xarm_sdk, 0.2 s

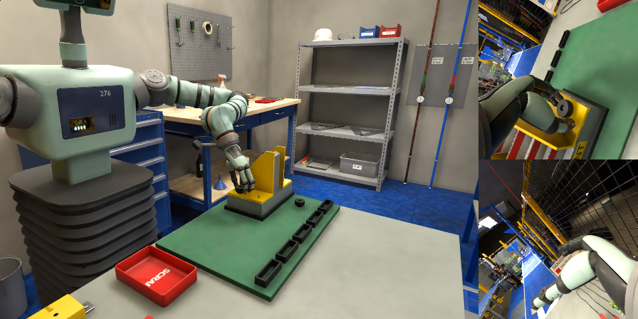R 387 -234 523, 82 57 -7, 57 -82 -2, 81, tips 13 -10 103, 18 89 104, 3 90 105. L 468 172 81, 7 15 -99, -92 38 0, 35, tips 13 -16 104, 18 -63 105, 4 -63 105. Base. Camera 880 -461 401, -53 80 -30, 83 55 0
right.set_servo_cartesian([386.9, -234.1, 523.0, -167.5, -85.6, 22.1])
right.set_gripper_position(850)
right.move_thumb(12.6, -10.3, 103.3)
right.move_index(17.8, 89.0, 104.3)
right.move_middle(3.4, 89.6, 105.3)
left.set_servo_cartesian([468.3, 171.9, 81.2, -179.7, 9.5, -112.5])
left.set_gripper_position(367)
left.move_thumb(13.2, -15.6, 104.3)
left.move_index(17.6, -63.0, 105.0)
left.move_middle(3.8, -63.0, 105.0)
base.move(0.0, 0.0, 0.0)

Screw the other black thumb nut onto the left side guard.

right.set_servo_cartesian([386.8, -234.1, 523.0, -166.8, -85.6, 21.4])
left.set_servo_cartesian([468.5, 171.3, 79.8, -179.7, 9.5, -112.5])
left.set_gripper_position(365)
left.move_thumb(13.1, -15.8, 104.3)
left.move_index(17.6, -62.6, 104.8)
base.move(0.0, -0.1, 0.0)
